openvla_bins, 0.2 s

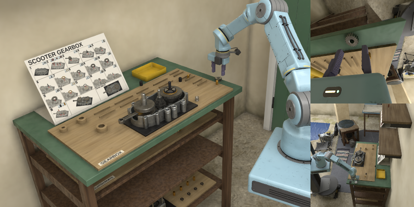R 327 -150 1807, 7 86 51, 68 33 -65, 47. Camera 847, -8 -86 -50

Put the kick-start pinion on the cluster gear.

129 129 130 128 128 128 168
